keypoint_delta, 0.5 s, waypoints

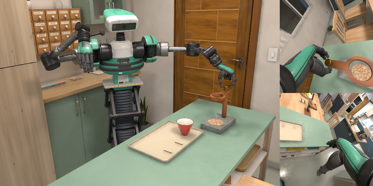R -269 278 1284, 0 100 0, 24 0 -97, 96, tips 15 -12 123, 21 106 124, 4 106 125, -13 107 122, -28 104 102. L 493 438 1414, 0 100 -1, -99 0 12, 35, tips 15 -22 124, 24 -72 126, 6 -72 126, -10 -39 64, -21 -39 58. Base. Camera 674, -1 31 95, 100 3 0

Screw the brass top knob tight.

R500500500500500499500500499 L499500499499501473500501531t500501500i500500500m500500499r500499502l500500501 B500500500
